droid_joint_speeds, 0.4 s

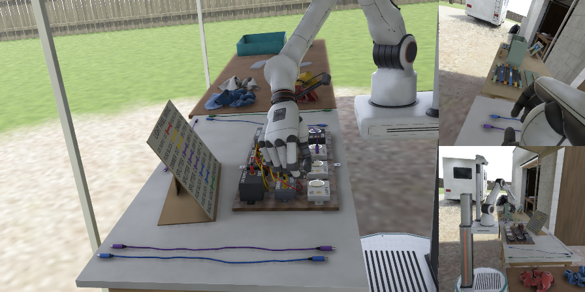R joints -51 30 99 53 38 -78, 357 596 174, -27 13 -95, 27 96 5, 11, tips 24 44 155, 25 90 157, 9 62 105, -14 57 94, -30 56 84. Torso joints 586. Base. Camera 318 1668 687, 21 -91 -36, -98 -18 -11

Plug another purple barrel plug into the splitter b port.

[0.03, 0.67, -0.73, -0.37, 0.69, -0.13, 0.92, 0.000, 0.000, 0.000, 0.000, 0.000, 0.000, 0.000, 0.000, 0.000, 0.000, 0.000, 0.000, 0.000, 0.000, 0.000, 0.000, 0.000, 0.000, 0.000]
